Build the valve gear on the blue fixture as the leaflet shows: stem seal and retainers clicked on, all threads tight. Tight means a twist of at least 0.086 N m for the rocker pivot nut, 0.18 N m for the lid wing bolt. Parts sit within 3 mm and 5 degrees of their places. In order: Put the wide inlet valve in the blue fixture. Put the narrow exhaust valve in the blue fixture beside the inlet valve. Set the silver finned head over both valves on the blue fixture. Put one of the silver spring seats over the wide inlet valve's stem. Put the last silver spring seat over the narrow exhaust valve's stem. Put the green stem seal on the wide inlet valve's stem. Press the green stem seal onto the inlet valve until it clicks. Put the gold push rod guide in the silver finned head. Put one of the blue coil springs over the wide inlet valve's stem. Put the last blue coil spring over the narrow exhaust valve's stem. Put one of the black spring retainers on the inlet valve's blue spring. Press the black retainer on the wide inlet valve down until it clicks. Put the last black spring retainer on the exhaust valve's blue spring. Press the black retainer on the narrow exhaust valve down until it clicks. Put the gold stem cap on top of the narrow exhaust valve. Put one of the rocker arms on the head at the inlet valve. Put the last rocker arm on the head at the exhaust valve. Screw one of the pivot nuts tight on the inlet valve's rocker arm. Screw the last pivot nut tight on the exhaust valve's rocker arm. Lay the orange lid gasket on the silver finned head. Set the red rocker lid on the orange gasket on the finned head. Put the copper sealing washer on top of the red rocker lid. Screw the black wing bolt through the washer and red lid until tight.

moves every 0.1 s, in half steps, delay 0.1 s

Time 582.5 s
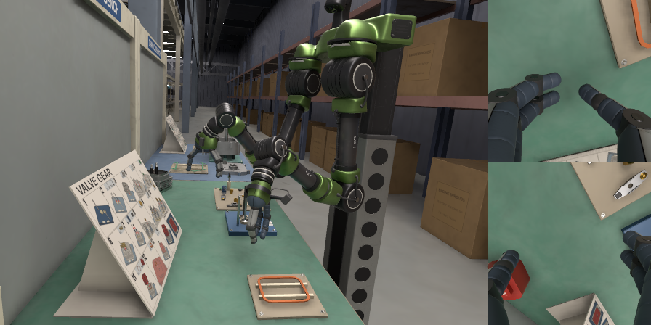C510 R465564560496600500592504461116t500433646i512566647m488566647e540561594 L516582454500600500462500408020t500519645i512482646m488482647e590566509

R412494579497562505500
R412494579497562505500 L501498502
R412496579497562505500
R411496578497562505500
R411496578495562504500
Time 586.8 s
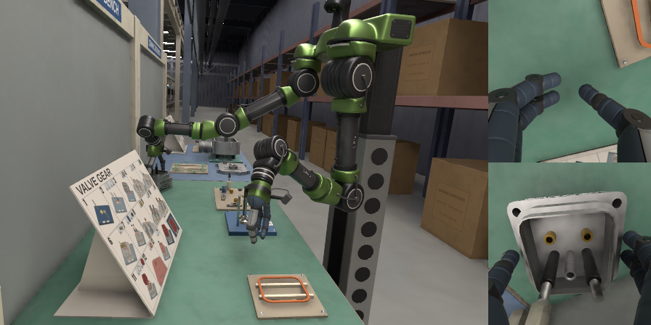C510 R405584612500600501470501404116t500433646i512566647m488566647e486521604 L516582454500600500462500408020t500519645i512482646m488482647e590566509

hold
Rt500504500i500496500m500496500
Rt500504500i500496500m500496500
Rt500504500i500496500m500496500
Rt500504500i500496500m500496500
Rt500504500i500496500m500496500
Rt500504500i500496500m500496500
Rt500504500i500496500m500496500
Rt500504500i500496500m500496500
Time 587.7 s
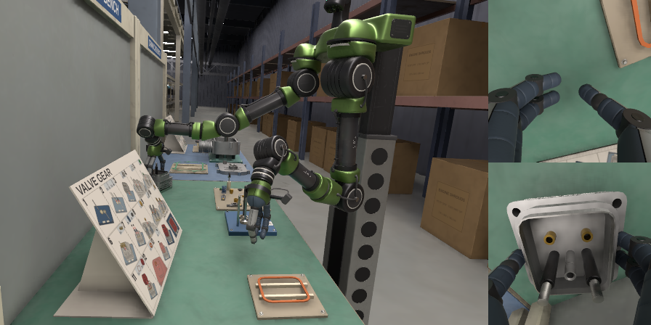C510 R405584612500600501470501404095t500443646i512556647m488556647e486521604 L516582454500600500462500408020t500519645i512482646m488482647e590566509

Rt500499500i500496500m500496500
Rt500506500i500495500m500495500
Rt500522500i500484501m500484501
Rt500536496i500474499m500474499
Rt500539494i500470498m500470498
Rt500540493i500468497m500468497
R503492500
R503484500i500467497
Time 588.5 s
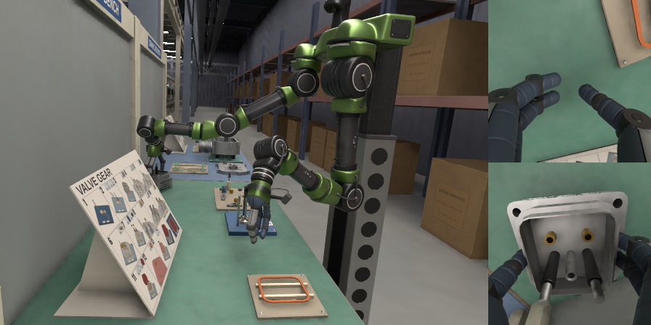C510 R405584612500600500470500404089t500447645i512554647m488554647e486521604 L516582454500600500462500408020t500519645i512482646m488482647e590566509

R502468499
R502450499
R502444499
R503450500
hold
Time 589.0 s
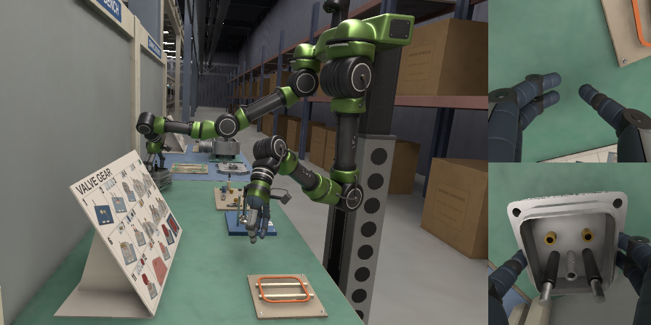C510 R405579612500600500470500404089t500447645i512554647m488554647e486522604 L516582454500600500462500408020t500519645i512482646m488482647e590566509

hold
hold
hold
R510484494499506520500
R519478489498512537500
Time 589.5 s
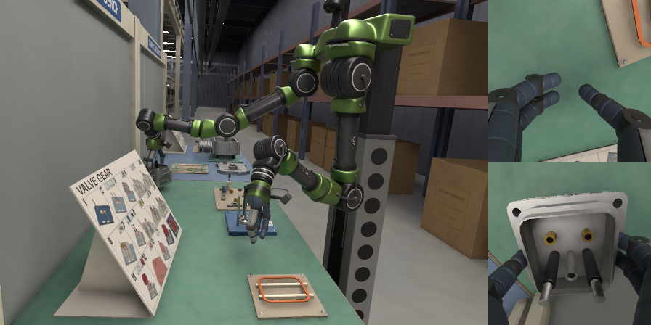C510 R405576612500600501470501404089t500447645i512554647m488554647e486522604 L516582454500600500462500408020t500519645i512482646m488482647e590566509

R534472478493522559500
R545470469488532571500
R554468461480540581500
R558468454470544587500
R563464450459546584500
